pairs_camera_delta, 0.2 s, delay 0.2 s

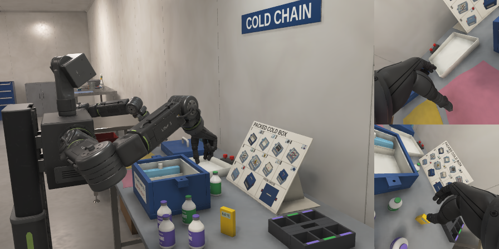R 48 106 1110, 5 98 18, 64 -17 75, 34, tips 13 16 105, 20 63 105, 5 62 105, -9 34 55, -18 33 50. L -152 74 1755, 4 98 18, -94 10 -33, 81, tips 13 10 103, 18 -89 104, 3 -90 105, -11 -90 102, -24 -88 86. Base. Camera 563, -4 -98 -18

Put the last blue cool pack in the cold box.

R: position x=-1 y=-9 z=-1 grip=+1 thumb thumb_x=+0 thumb_y=-1 thumb_z=-1 index index_x=+0 index_y=+0 index_z=+0 middle middle_x=-1 middle_y=+0 middle_z=+0 ring ring_x=+0 ring_y=+0 ring_z=+0 little little_x=+0 little_y=+0 little_z=+0 | L: position x=+0 y=-9 z=-1 | base forward=+0 left=+0 turn_left=+0.0
